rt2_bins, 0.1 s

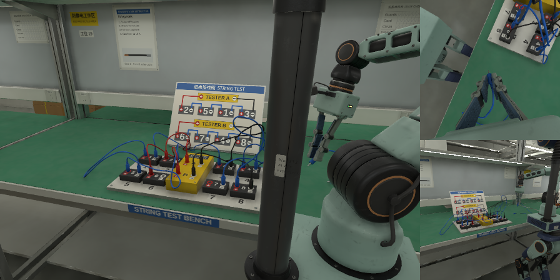R 344 80 1026, -20 20 -96, 71 71 0, 12. Base. Camera -438 103 1357, 86 34 -37, 37 -93 -1

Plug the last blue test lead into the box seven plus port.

0 117 144 128 119 117 137 244 128 128 128
